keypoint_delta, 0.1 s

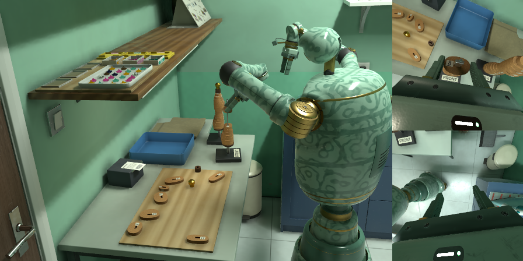R 434 520 2021, -23 97 -10, -8 9 99, 70. L 112 590 1698, -66 75 3, 5 0 100, 59. Base. Camera 843, -2 38 93, 100 5 0

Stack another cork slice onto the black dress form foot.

R500501500 L508551500485486496485486506 B500500500
